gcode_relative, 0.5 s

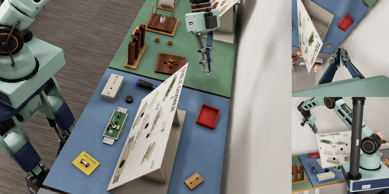R 621 290 1127, 43 -35 -83, 56 82 -6, 5. Base. Camera 710 -442 1750, -25 61 -76, 89 46 7

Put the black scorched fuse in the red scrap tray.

G91 G1 X41.8 Y15.3 Z-125.2 A0.8 B-1.2 C3.1 S0.0
